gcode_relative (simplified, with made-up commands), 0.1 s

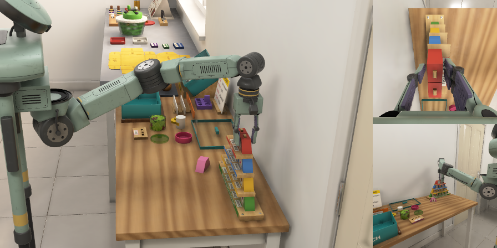R 822 -186 215, 0 0 -100, -99 15 0, 43. Base. Camera 218 -1609 926, 25 88 -40, 96 -26 3

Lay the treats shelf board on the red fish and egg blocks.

G91 G1 X-2.3 Y5.7 Z13.1
